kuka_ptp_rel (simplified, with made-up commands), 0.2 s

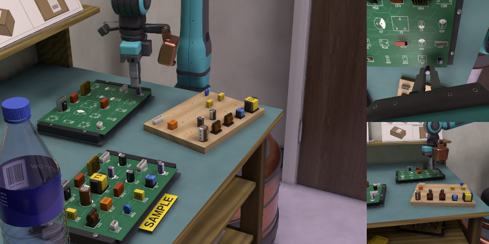R joints -17 -11 114 0 77 -99, 521 139 927, 0 0 -100, -90 -44 0, 12. Camera 1655 1109 1582, -72 -52 -46, -58 82 -2

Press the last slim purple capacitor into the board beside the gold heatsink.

PTP_REL {A1 3.53, A2 0.43, A3 -0.07, A4 0.00, A5 -0.43, A6 -12.07}
GRIP(0.0)
